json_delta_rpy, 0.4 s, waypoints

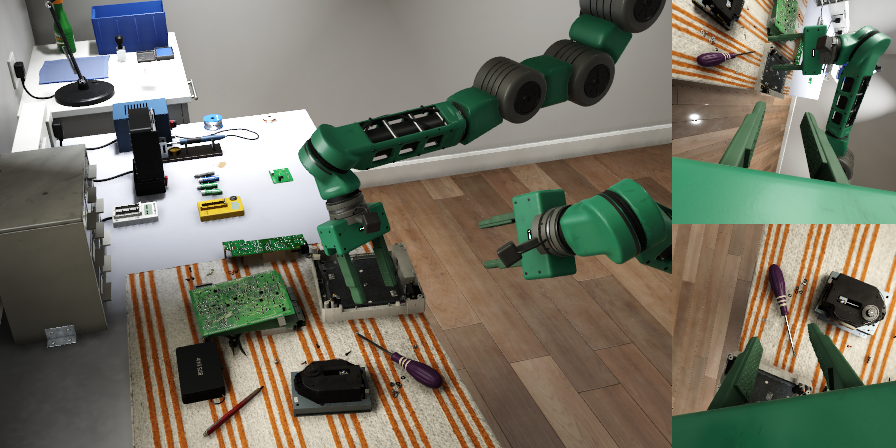R 563 41 121, -21 40 -89, 89 45 0, 60. L 440 187 284, 31 -77 -56, -4 -60 80, 46. Camera 870 1030 893, -20 -83 -53, -97 25 -2

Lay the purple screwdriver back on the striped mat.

{"done": true}
